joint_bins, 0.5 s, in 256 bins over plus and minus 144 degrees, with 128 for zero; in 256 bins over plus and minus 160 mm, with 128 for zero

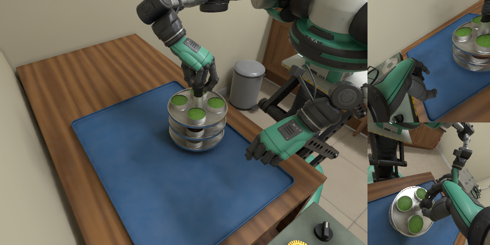R joints 100 12 -77 50 121 -102 -86, 532 -11 1026, -1 0 -100, -67 74 1, 28, tips 16 25 124, 24 68 125, 6 69 125, -10 40 60, -21 40 54. L joints 125 76 -123 129 65 -50 67, 471 202 935, -1 -25 -97, -100 0 1, 31, tips 15 -15 124, 15 -79 125, 6 -43 74, -9 -40 66, -21 -39 60. Torso joints 228. Camera 814 461 1410, -32 -64 -69, -89 45 -1

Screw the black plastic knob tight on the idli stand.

128 137 127 143 127 142 149 35 128 129 128 128 128 128 128 128 128 127 129 126 127 130 126 128 128 128 128 128 128 128 84 128 128 128 128 128 128 128 128 128 128 128 128 128 128 128 128
